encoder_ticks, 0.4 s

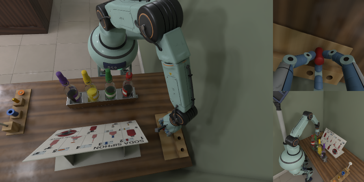R joints -27 45 89 -6 38 -139, 476 256 45, 0 0 -100, -98 17 0, 18, tips 0 -16 147, 16 9 147, -14 8 147. Torso joints 263. Base. Camera 613 -6 811, -43 15 -89, 12 99 10
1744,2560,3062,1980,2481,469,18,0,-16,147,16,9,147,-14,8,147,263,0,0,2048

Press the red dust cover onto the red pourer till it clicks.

1743,2526,3088,1982,2473,473,0,0,-3,142,1,0,140,-3,1,140,263,0,0,2048
